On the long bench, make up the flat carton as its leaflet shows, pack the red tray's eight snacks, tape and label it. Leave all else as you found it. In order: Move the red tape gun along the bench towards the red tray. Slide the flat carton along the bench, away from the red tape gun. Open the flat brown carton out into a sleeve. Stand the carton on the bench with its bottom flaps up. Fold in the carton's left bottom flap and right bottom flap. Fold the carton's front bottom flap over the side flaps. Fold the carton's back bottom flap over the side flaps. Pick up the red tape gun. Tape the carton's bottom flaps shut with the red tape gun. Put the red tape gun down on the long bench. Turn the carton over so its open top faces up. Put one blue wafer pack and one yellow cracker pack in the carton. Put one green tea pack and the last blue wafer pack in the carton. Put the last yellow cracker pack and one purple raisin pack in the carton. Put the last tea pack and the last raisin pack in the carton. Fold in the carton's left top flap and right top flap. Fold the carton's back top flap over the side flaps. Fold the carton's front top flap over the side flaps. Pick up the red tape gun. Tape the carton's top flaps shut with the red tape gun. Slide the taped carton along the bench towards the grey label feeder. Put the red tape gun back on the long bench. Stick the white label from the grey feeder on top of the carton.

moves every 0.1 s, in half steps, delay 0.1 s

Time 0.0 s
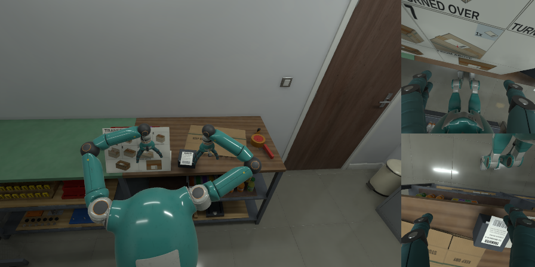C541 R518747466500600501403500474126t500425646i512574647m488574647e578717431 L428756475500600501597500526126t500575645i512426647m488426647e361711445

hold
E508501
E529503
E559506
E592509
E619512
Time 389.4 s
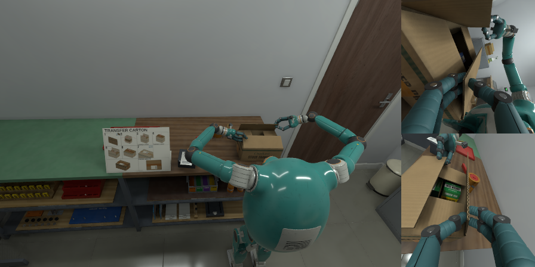C541 R647739545419554525493449586000t500491644i512507646m488505645e736709469 L587748520595531496527411462000t500507645i512492646m488492646e498727456

R502524478525492495500
R501526480526492493500
R502528481526494493500
R503530484526494493500
R503530487525494492500
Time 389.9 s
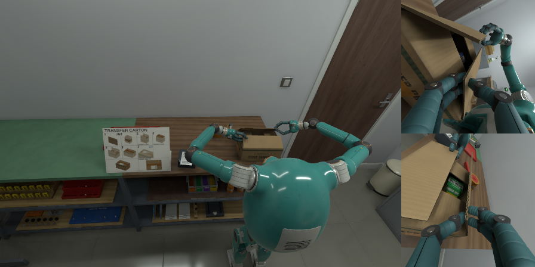C541 R647742540420549534486429569000t500491644i512506646m488505645e741712463 L587748520595531496527412462000t500507645i512492646m488492646e498727456

R503532490525494492500
R504534493528496492500
R505536494528496492500
R504536495526496490500
R505526504 L498508499503500500500
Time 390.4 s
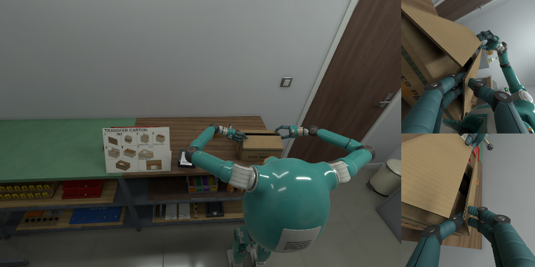C541 R647748536420544542478415548000t500490645i512506646m488505645e744715457 L587748520595531496527412462000t500507645i512492646m488492646e498727456

R503506513490502500500 L498500493517502496500
R502492517473504504500e490486518 L498494490526504493500
R503486518469504506500i500483492 L497490487529506493500
R503486518468504505500 L497488487529506493500
R502488520468506505500 L499490486529506493500
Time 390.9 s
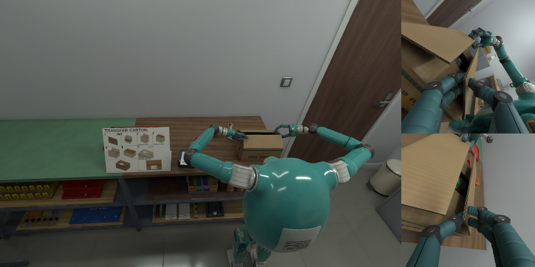C541 R647746538420547537481421559000t500490645i512505646m488505645e743713459 L587745518596526499521420444000t500507645i512492646m488492646e496730453

R502488520468506505500 L499490486531506494500
R502488520468506505500 L497490485531506494500
R502492517476506504500 L499494486524506496500
R502498510489504501500 L498498493
R502504504
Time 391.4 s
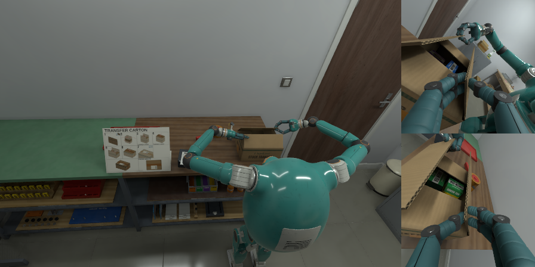C541 R647741542419551529488437577000t500490645i512505646m488505645e739711464 L587742515598522500515435425000t500507645i512492646m488492646e495733450

hold
L498504499
Rt500509496i500491496m500493497 Lt500490496i500507497m500509496
Rt500501500i500499500m500499500 Lt500499500i500501500m500501500
Rt500499500i500501500m500501500 Lt500501500i500499500m500499500
Rt500498500i500503500m500503500 Lt500502500i500497500m500497500
Rt500497500i500504500m500504500 Lt500503499i500496499m500497499
Rt500492500i500510500m500510500 Lt500509499i500492500m500492500
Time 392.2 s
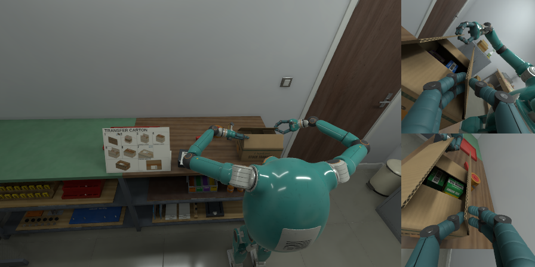C541 R647742542420552529488438577003t500488645i512508646m488508646e739711465 L587742515598522500514435425003t500510646i512490646m488489646e495733449

Rt500484500i500520500m500521500 Lt500519499i500485500m500484500
Ri500523499 Lt500518500i500485501
Ri500514500m500512501 Lt500511500m500490500
Ri500504500m500504501 Li500495500
Ri500498500
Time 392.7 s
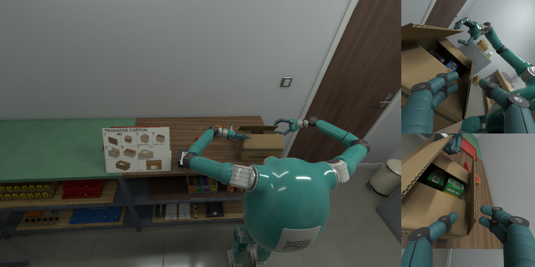C541 R647742542420552529488438577040t500472645i512531646m488528646e739711465 L587742515598522500514435425038t500529645i512473647m488473646e495733449

hold
R502498501497500500500i500498500 L498500499503502500500
R505496504492502501500 L495498496508502499500
R517490501492502501500 L480494496510502498500
R539482493 L454494499
R561476488494504498500 L439486496509504505500
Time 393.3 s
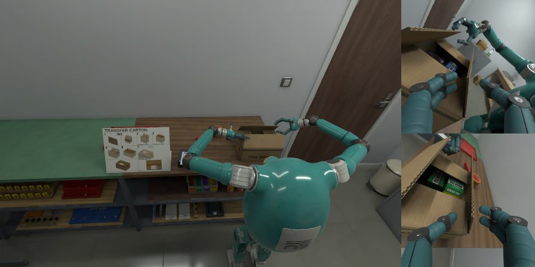C541 R649741542420553528489441580040t500471645i512528646m488528647e739710465 L585741514598521499513439422040t500529645i512472647m488472646e494734448

R579472490488508490500e525456466 L436474489520506514500
R577480498482514478500e512446482 L453464482529510524500
R559494513475520467500e493452505 L478462477537514530500
R548500524472526462500 L495456475542516534500
R544506528469528459500 L500458472542516537500
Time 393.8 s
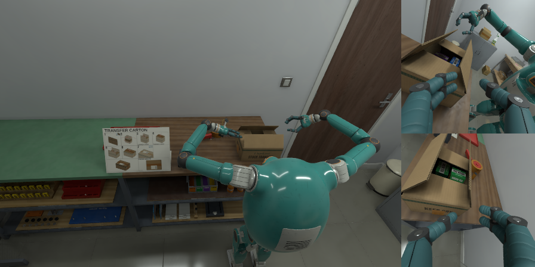C541 R668735541432568528490454588040t500471645i512528646m488528647e743700459 L572734510593537499515459410040t500529645i512472647m488472646e487723444

R541510529467528458500 L502462473540514536500
R540506530469528459500 L502460473540514533500
R540506530470526457500 L501470480529510524500
R540508530470526457500 L499486492514504511500
R538510529471526460500
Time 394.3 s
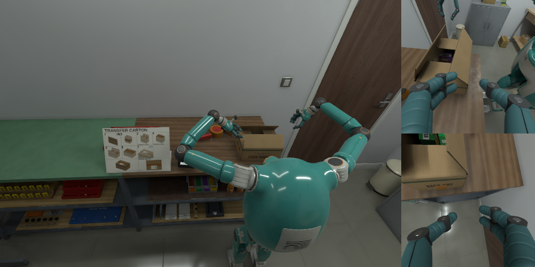C541 R681737549471594517503483599040t500471645i512528646m488528647e731692473 L572724503577563507509499400040t500529645i512472647m488472646e484709442

R534510528474524463500
R523506519482516472500
R511502506492508488500
R504502501498502496500
R500502500
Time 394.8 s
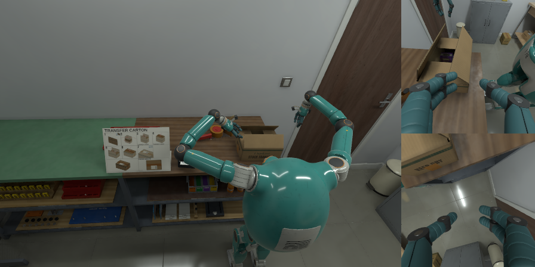C541 R689738554499600500520500598040t500471645i512528646m488528647e716690484 L572723503576564507509501400040t500529645i512472647m488472646e484708442

hold
L500502500 B500502502
B500507509
B500513518
B500520527
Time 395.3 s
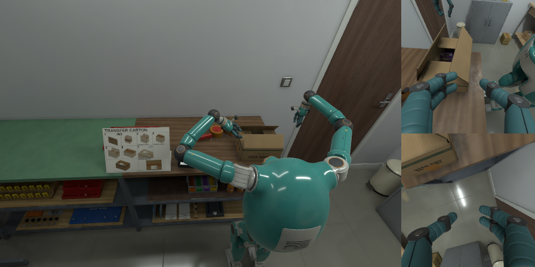C541 R687739555500600500519500598040t500471645i512528646m488528647e713690486 L570723503576564508510500401040t500529645i512472647m488472646e483708440

B500526534
B499530539
B499532543
B499532545
B499531543
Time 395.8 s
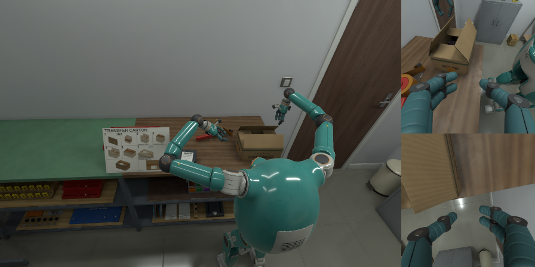C541 R652739561500600500505500600040t500471645i512528646m488528647e687690496 L543724494575564518523500403040t500529645i512472647m488472646e465708420

B499530540
B500526535
B500520528
B500514519
B500507510
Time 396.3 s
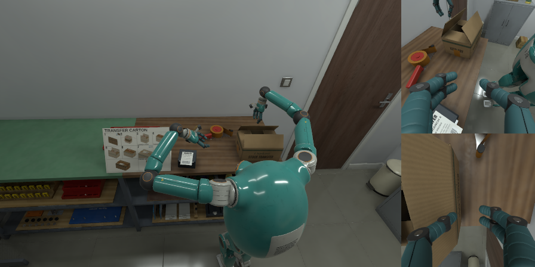C541 R613738562500600500491500600040t500471645i512528646m488528647e658690503 L515724480571564529537500407040t500529645i512472647m488472646e449708396

B501504506
B504507511
B509514522
R493500500 B513522534
B516528542
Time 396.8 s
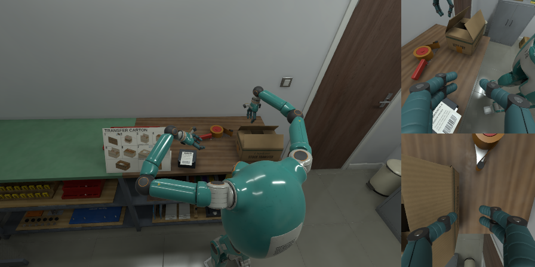C541 R601739563499600500486500599040t500471645i512528646m488528647e647690506 L507723476569564532542501409040t500529645i512472647m488472646e444708389

B518532547
B518533550
B518532549
B516528543
B513523536
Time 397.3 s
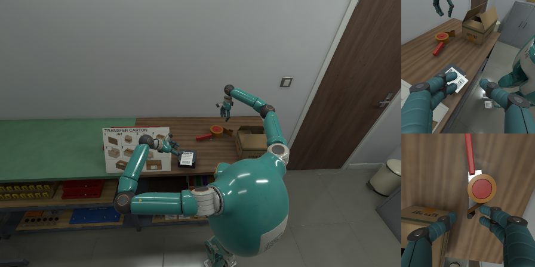C541 R550739565500600500468500595040t500471645i512528646m488528647e607690517 L473724462563564544557500418040t500529645i512472647m488472646e428708365

B510517526
B506509515
hold
hold
hold
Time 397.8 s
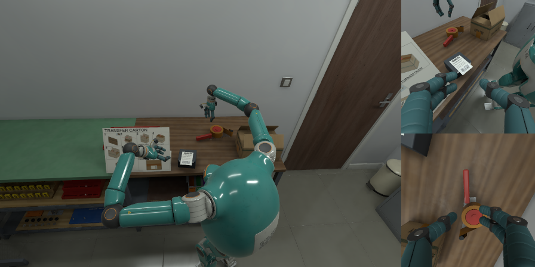C541 R526739562500600500460500592040t500471645i512528646m488528647e588690520 L459724453559564550564500423040t500529645i512472647m488472646e422708353

hold
hold
hold
hold
hold
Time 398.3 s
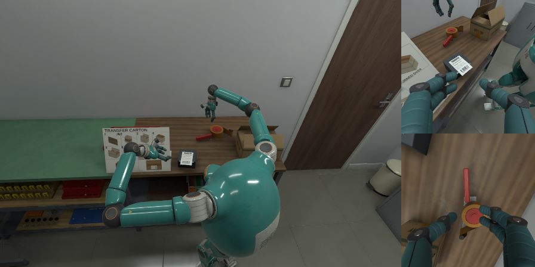C541 R527739563500600500460500592040t500471645i512528646m488528647e588690520 L459724454559564549564500423040t500529645i512472647m488472646e423708353

R498518499t500492500i500508500m500507499
R495536497500498500500t500490500i500510500m500510499
R495544497m500509500
R497540497
R497536497500498500500t500498500
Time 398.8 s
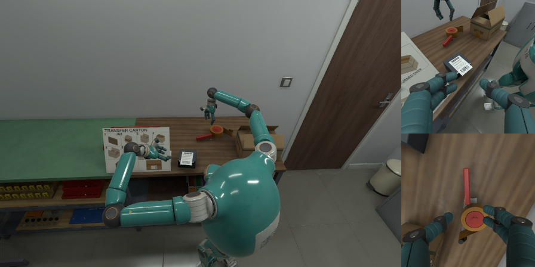C541 R527745562500600500459500591056t500463645i512536646m488536646e589693520 L460724454559564549564500423040t500529645i512472647m488472646e423708353

R498528499
R498516499
hold
R500500500
hold
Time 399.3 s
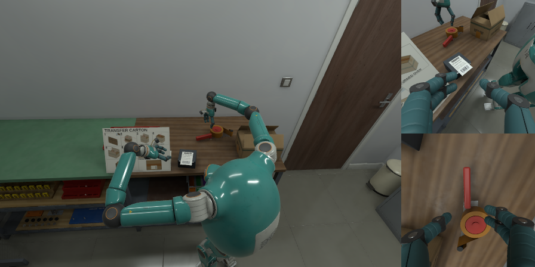C541 R526751562500600500458500591060t500461645i512537646m488538647e589696521 L460724454559564549564500423040t500529645i512472647m488472646e423708353

hold
hold
hold
R502498499
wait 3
R500522500500502500500t500502500i500499500m500498500
R500546500t500509499i500493500m500493499
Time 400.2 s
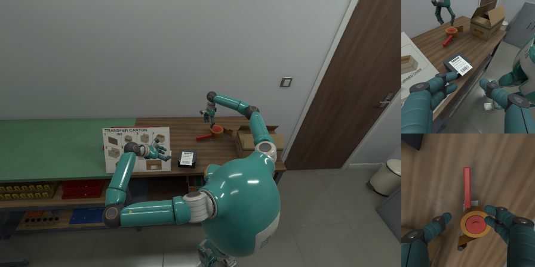C541 R526751562500600500459500591060t500461645i512537646m488538647e589696521 L460724454559564549564500423040t500529645i512472647m488472646e423708353

R502568499500504500500t500502500i500498501m500498500
R502576499500504500500t500510498i500492499m500492499
R502578499t500499500i500501500m500500501e498530501
R499574498500502500500i500501500m500501500
R499562498t500496501
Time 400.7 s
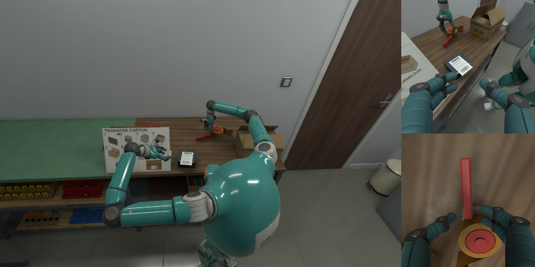C541 R527771561500600500461500592047t500468645i512532646m488532647e589704521 L460724454559564549564500423040t500529645i512472647m488472646e423708353

R500552500
R500540500
R500528500
R502514499
R500504500
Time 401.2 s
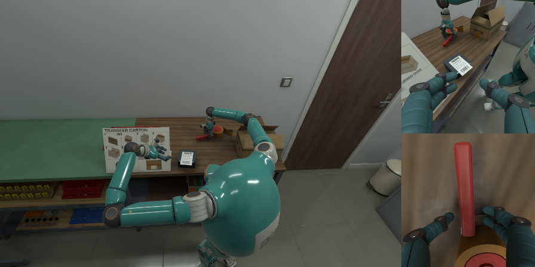C541 R527782561500600500461500592052t500465645i512534646m488534646e588710521 L460724454559564549564500423040t500529645i512472647m488472646e423708353

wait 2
Rt500504500i500496500m500496500
Rt500505500i500495500m500495500
Rt500505500
Rt500505500i500495500m500495500
Rt500505500i500495500m500495500
Rt500505500i500495500m500495500
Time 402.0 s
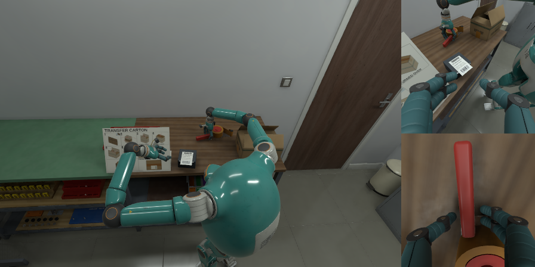C541 R527782561500600500461500592041t500471645i512529646m488529646e588711521 L460724454559564549564500423040t500529645i512472647m488472646e423708353

Rt500505500i500495500m500495500
Rt500505500i500495500m500495500
Rt500505500i500495500m500495500
Rt500505500i500495500m500495500
Rt500505500i500495500m500495500
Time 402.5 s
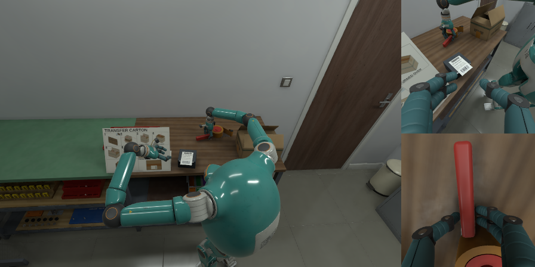C541 R527782561500600500461500592026t500479645i512521646m488522646e588711521 L460724454559564549564500423040t500529645i512472647m488472646e423708353

Rt500502500i500495500m500495500
Rt500499500i500499500m500495500
Rt500506498i500496499m500496499
Rt500518492i500488495m500489495
Rt500528486i500480492m500481492
Rt500530484i500478490m500479490
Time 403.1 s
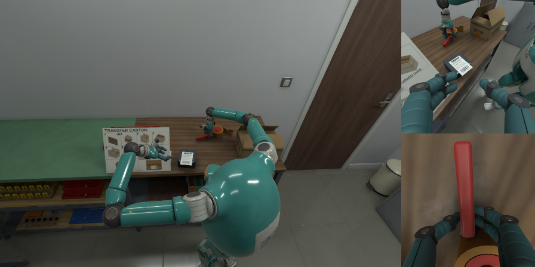C541 R527782561500600500461500592018t500482645i512517646m488517646e588711521 L460724454559564549564500423040t500529645i512472647m488472646e423708353

Rm500479490
Rt500528485
hold
R500496500499500502500
R502476501495502512500
R503454503490502524500
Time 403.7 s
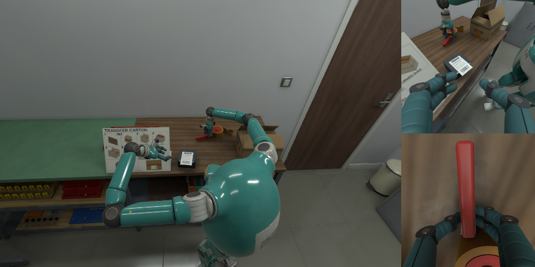C541 R527782561499600500462500592016t500484645i512516646m488516646e588711521 L460724454559564549564500423040t500529645i512472647m488472646e423708353

R502444501489504528500
R504442501489506528500
R502442501490506530500t500526486i500477489m500477489
R502446501490508530500e547486497
R504450501489510528500e545488496
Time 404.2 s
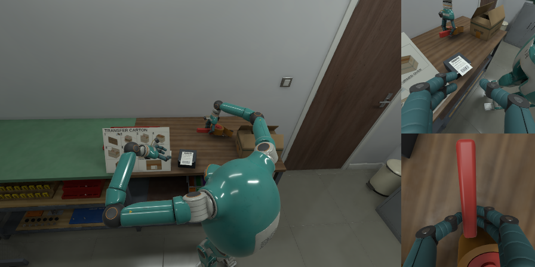C541 R527768562474596490466500594016t500484644i512517646m488517646e601707521 L460723454559564549564500423040t500529645i512472647m488472646e423708353

R502450501492512529500e546492493
R504452501492512529500
R504454501492512529500
R504460499494514529500
R502460499496514528500
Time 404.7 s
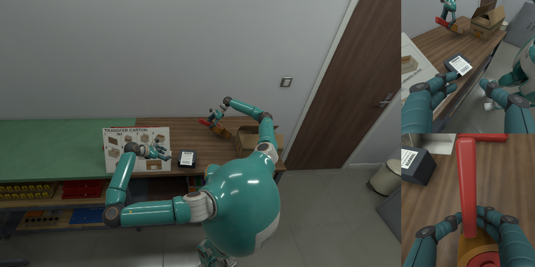C541 R527755561447584486476501597016t500484644i512517646m488517646e613706519 L460724454559564549564500423040t500529645i512472647m488472646e423708353

R504460499496514528500
R504464499496514530500
R504468499496514530500
R504472501496514530500
R504474499498514530500
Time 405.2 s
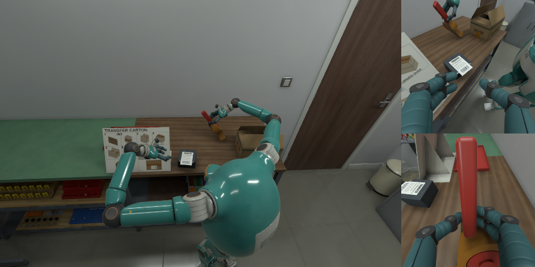C541 R527745561424564491489500599016t500484644i512517646m488517646e626707515 L460724454559564549564500423040t500529645i512472647m488472646e423708353

R502476499500514529500
R502480499500514529500
R502480499499512527500
R502470499501506516500e516520489
R502456499e505506496
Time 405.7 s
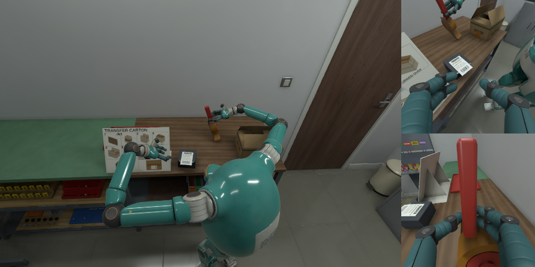C541 R527739561408540501502501600016t500484644i512517646m488517646e636711510 L460724454559564549564500423040t500529645i512472647m488472646e423708353

R502444499
R499436498
R499434498t500526488i500476490m500476489
R501444498
R500454500
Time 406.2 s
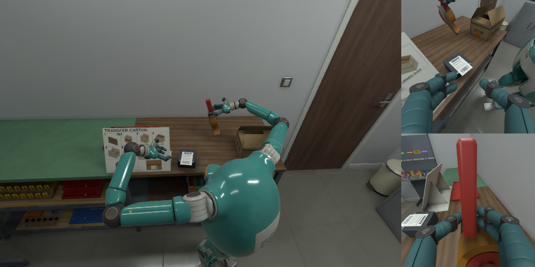C541 R527724561407537502502500600016t500484644i512517646m488517646e636708509 L460724454559564549564500423040t500529645i512472647m488472646e423708353

R500464500
R500480500
hold
hold
hold
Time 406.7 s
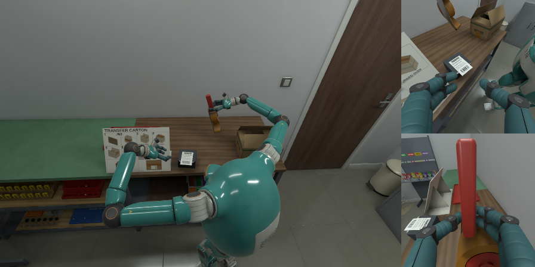C541 R527716561407537502502500600016t500484645i512517646m488517646e636704510 L460724454559564549564500423040t500529645i512472647m488472646e423708353

hold
hold
Re495526504
Re491550505
R502498499e487554504
Re484552502
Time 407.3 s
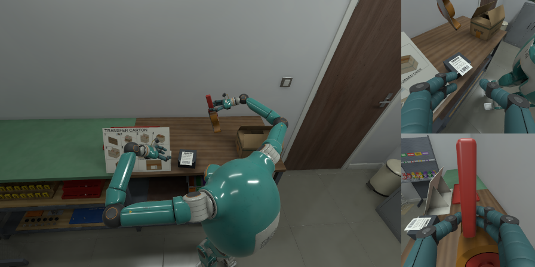C541 R527716561407538502502501600016t500484645i512517646m488517646e635710510 L460724454559564549564500423040t500529645i512472647m488472646e423708353

R502496499e478556502
Re472560504
Re468558503
Re461556503
Re454554501
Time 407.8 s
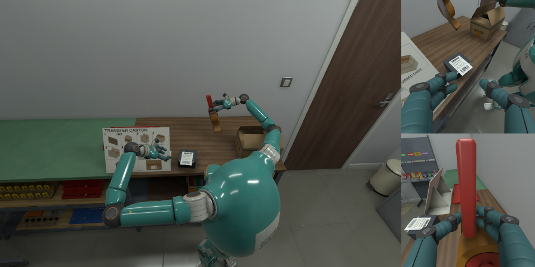C541 R527716561407538502503501600016t500484645i512517646m488517646e628726511 L460724454559564549564500423040t500529645i512472647m488472646e423709353

R500498500e448552498
Re443550497
R500500500e443542497
Re465524500
hold
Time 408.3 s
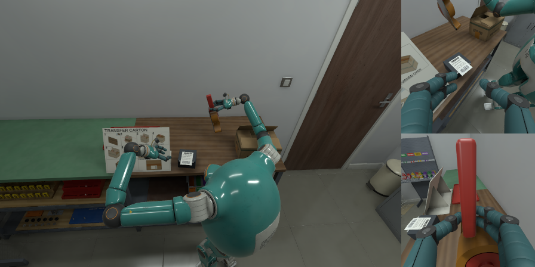C541 R528716561407537502503501600016t500484645i512517646m488517646e614740510 L460724454559564549564500423040t500529645i512472647m488472646e423708353

hold
hold
hold
R510484507499508502500
R525466516496518507500
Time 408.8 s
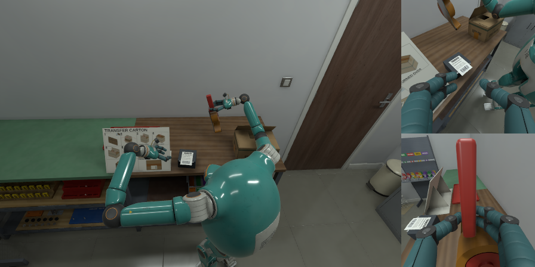C541 R527716561407538503503500600016t500484645i512517646m488517646e613741510 L460724453559564549564500423040t500529645i512472647m488472646e423708353

R539454520494526508500
R546446524493530510500
R549440526491532513500
R546440524491532513500
R543442525493532510500
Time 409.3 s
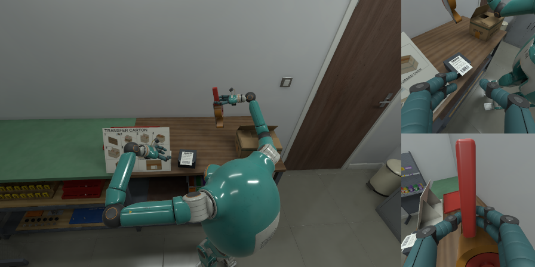C541 R537704568407530523527509596016t500484645i512517646m488517646e619740509 L460724454559564549564500423040t500529645i512472647m488472646e423708353

R545440527493534510500
R544438525491534513500
R543440525491532513500
R543442525493532510500
R543442525493532510500
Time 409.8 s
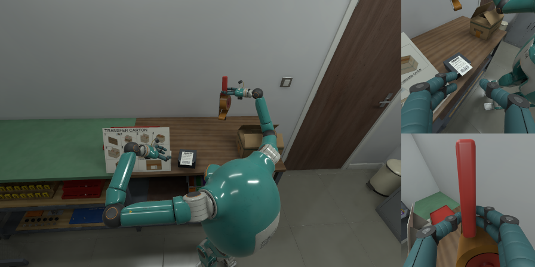C541 R549688575416523549553521582016t500484645i512517646m488517646e625734510 L460723454559564549564500423040t500529645i512472647m488472646e423708353

R538446523493528510500
R533452520493526510500
R528462517494522508500
R520472513495518505500
R510484507497510503500
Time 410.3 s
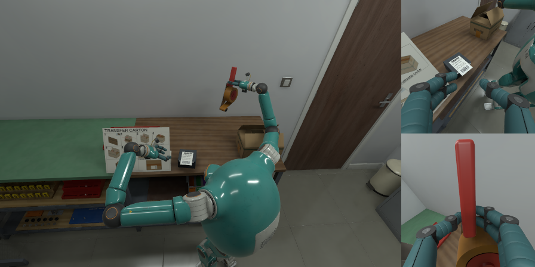C541 R560674582429519568570532564016t500484645i512517646m488517646e627726511 L460724454559564549564500423040t500529645i512472647m488472646e423708353

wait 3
Rt500526487m500476488
hold
R499498498
hold
hold
R499484496501502502500 L500494521
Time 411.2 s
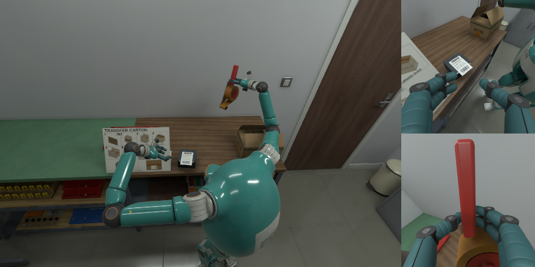C541 R561672583432519571572534561016t500484645i512517646m488517646e627725512 L460724454559564549564500423040t500529645i512472647m488472646e423708353

R499466496505504505500 L500488544
R499454498508506506500 L500484565
R499450498508508506500 L502480579
R499448496508508506500 L500474589
R499454496508506506500 L501474591
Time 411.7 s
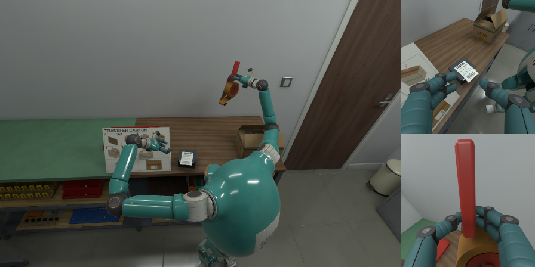C541 R561663583434513574573534559016t500484645i512517646m488517646e626721513 L460720467559564549564500423040t500529645i512472647m488472646e422709368

R499462498506504507500 L500476589
R499472498504504505500 L501478583
R499482498 L501480570
L501482560
L499486548
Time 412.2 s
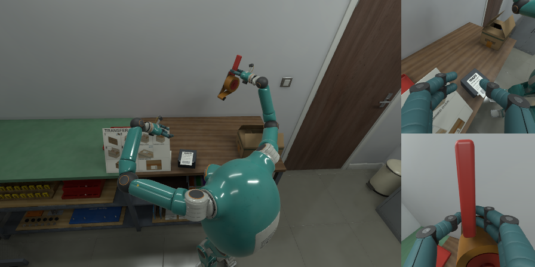C541 R561654582437506578574534557016t500484645i512517646m488517646e624717515 L460713490559564549564500423040t500529645i512472647m488472646e427705393

L500490535
L499494519
hold
L500500500500500500500
hold
hold
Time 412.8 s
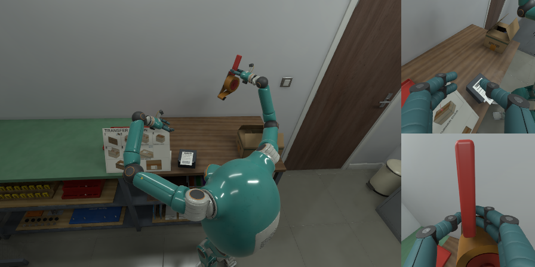C541 R561654582437506578574534557016t500484645i512517646m488517646e624717515 L460711499559564549564500423040t500529645i512472647m488472646e431703401

B500500499
L499500498 B498498493
B496495482
B493491468
B490488456
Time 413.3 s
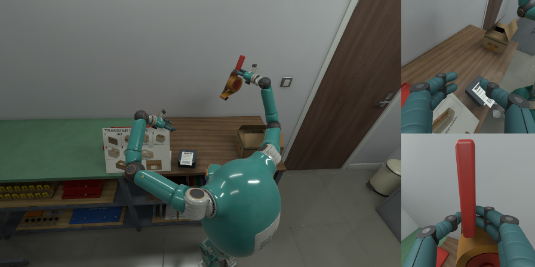C541 R569654582440506580577534555016t500484645i512517646m488517646e628717513 L465711502561564547561500421040t500529645i512472647m488472646e432703404

B488485446
B486483438
B484482432
B483481428
B483481427
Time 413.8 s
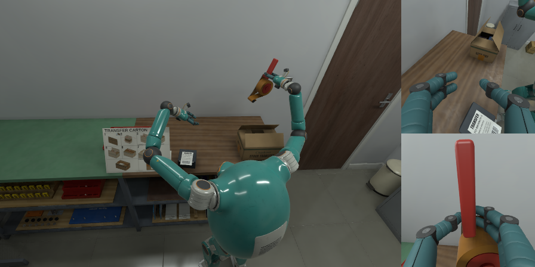C541 R623654573460506592587534536016t500484645i512517646m488517646e662717493 L504711519570564531541500409040t500529645i512472647m488472646e447703429

B484481428
B485482430
B486483437
B487485445
B490488455
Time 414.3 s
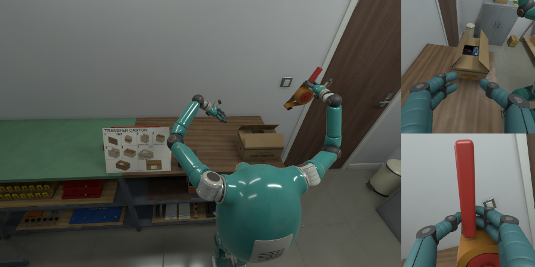C541 R680654547485506599593534512016t500484645i512517646m488517646e697717460 L551711526576564512516500401040t500529645i512472647m488472646e473703455

B493491466
L496500502500500500500 B496494479
hold
L497500500
hold
